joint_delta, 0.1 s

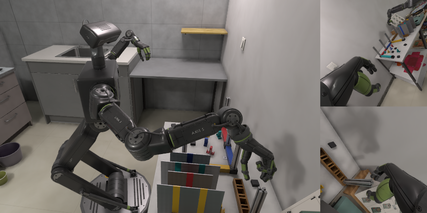R joints 78 64 -55 67 50 -76 -4, 558 -606 256, -9 -42 -90, 99 -14 -4, 39, tips 15 20 124, 23 74 126, 6 74 125, -10 40 66, -22 39 59. L joints 145 111 -100 97 126 -98 -44, 284 476 336, 22 -27 -94, -60 72 -35, 36, tips 15 -21 124, 24 -73 125, 6 -73 126, -10 -41 66, -22 -39 60. Torso joints 392. Base. Camera 182 -1022 793, 12 86 -50, 99 -14 0

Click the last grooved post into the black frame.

R505469490439440521535499t500500500i500500500m500500500r500500500l500500500 L500500500500500500500499t500500500i500500500m500500500r500500500l500500500
